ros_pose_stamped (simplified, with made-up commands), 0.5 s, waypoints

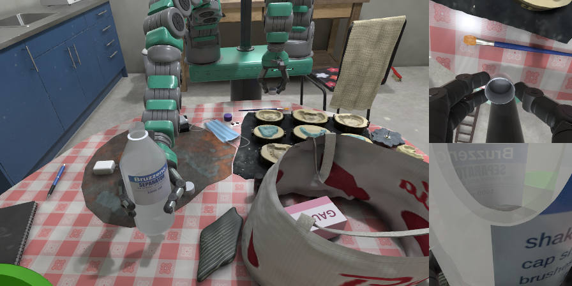R 979 -324 127, 99 -1 -14, 0 -100 7, 50, tips 0 -36 144, 12 30 145, -12 32 146. L 393 42 67, 0 0 -100, 0 -100 0, 26, tips 0 23 145, 12 -20 146, -12 -20 147. Camera 1321 -197 515, -81 1 -59, 5 100 -5
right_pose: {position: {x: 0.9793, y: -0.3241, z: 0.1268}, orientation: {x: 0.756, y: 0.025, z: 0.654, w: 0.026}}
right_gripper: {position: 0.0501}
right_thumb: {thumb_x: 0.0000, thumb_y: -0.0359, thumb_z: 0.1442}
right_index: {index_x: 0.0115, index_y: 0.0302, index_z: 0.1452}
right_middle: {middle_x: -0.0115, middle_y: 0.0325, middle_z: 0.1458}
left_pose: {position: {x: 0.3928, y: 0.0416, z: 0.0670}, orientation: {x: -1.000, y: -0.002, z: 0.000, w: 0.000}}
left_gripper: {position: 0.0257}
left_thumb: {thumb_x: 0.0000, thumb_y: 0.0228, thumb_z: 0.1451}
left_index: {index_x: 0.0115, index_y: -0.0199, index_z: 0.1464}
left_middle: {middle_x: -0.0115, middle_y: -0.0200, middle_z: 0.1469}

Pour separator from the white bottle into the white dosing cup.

right_pose: {position: {x: 0.9299, y: -0.2975, z: 0.1573}, orientation: {x: 0.766, y: 0.108, z: 0.624, w: 0.107}}
right_gripper: {position: 0.0345}
right_thumb: {thumb_x: 0.0000, thumb_y: -0.0196, thumb_z: 0.1408}
right_index: {index_x: 0.0115, index_y: 0.0170, index_z: 0.1430}
right_middle: {middle_x: -0.0115, middle_y: 0.0187, middle_z: 0.1434}
left_pose: {position: {x: 0.4186, y: 0.0478, z: 0.1115}, orientation: {x: -1.000, y: 0.005, z: -0.001, w: 0.001}}
left_gripper: {position: 0.0112}
left_thumb: {thumb_x: 0.0000, thumb_y: 0.0178, thumb_z: 0.1435}
left_index: {index_x: 0.0115, index_y: -0.0159, index_z: 0.1450}
left_middle: {middle_x: -0.0115, middle_y: -0.0161, middle_z: 0.1450}
